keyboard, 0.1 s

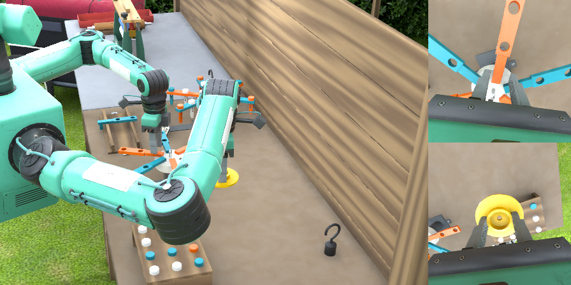R 22 779 1244, 1 100 1, 10 1 -99, 42. L -169 897 1576, 0 100 -1, 21 1 98, 34. Base. Camera 1038, 0 49 87, 100 -1 0

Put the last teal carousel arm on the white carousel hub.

R> x10 L> a9 f1 w14 q9
